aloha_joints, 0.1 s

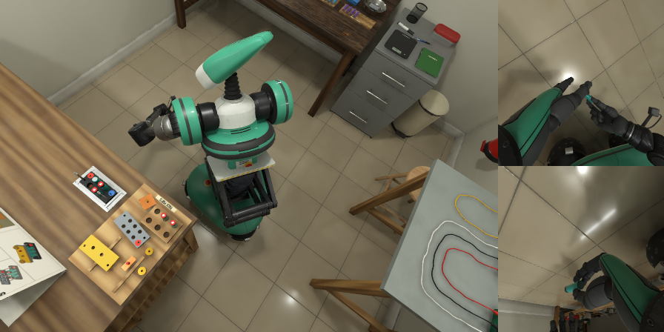R joints 47 7 -82 46 -96 -2 -31, 460 89 214, 69 70 -17, -33 10 -94, 9, tips 15 32 124, 25 57 126, 6 57 125, -10 43 56, -22 42 51. L joints 56 44 -62 73 90 -58 44, 465 159 330, -59 -68 -44, -54 -7 84, 49, tips 69 -87 87, 34 -146 93, 6 -157 98, -23 -147 95, -49 -123 82. Torso joints 13. Base. Camera -439 280 1798, 33 -26 -91, -34 -93 14
[0.982, 0.762, -1.084, 1.274, 1.564, -1.012, 0.762, 0.51, 0.069, -0.087, 0.087, 0.034, -0.146, 0.093, 0.006, -0.157, 0.098, -0.023, -0.147, 0.095, -0.049, -0.123, 0.082, 0.823, 0.127, -1.438, 0.807, -1.679, -0.033, -0.540, 0.10, 0.015, 0.032, 0.124, 0.025, 0.057, 0.126, 0.006, 0.057, 0.125, -0.010, 0.043, 0.056, -0.022, 0.042, 0.051, 0.013, 0.000, 0.000, 0.000]

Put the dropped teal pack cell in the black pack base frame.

[0.982, 0.759, -1.084, 1.271, 1.563, -1.012, 0.761, 0.51, 0.069, -0.088, 0.087, 0.034, -0.146, 0.093, 0.005, -0.157, 0.098, -0.023, -0.148, 0.093, -0.048, -0.124, 0.083, 0.844, 0.221, -1.348, 0.920, -1.754, 0.106, -0.631, 0.00, 0.017, 0.047, 0.119, 0.022, 0.048, 0.122, 0.006, 0.050, 0.122, -0.010, 0.043, 0.056, -0.021, 0.041, 0.051, 0.014, 0.000, 0.000, 0.000]
